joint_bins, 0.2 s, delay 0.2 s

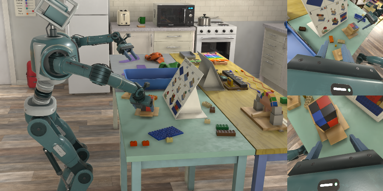R joints 93 57 -119 102 -71 24 -29, 503 -183 66, 34 58 -74, 84 -55 -5, 90. L joints 66 72 -59 95 -58 57 -48, 529 288 249, 42 -71 -56, -86 -51 0, 42. Torso joints 384. Base. Camera 82 -2049 797, 21 92 -32, 98 -22 1

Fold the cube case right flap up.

117 128 142 115 145 144 92 208 128 128 128 128 128 128 128 98 128 128 128 128
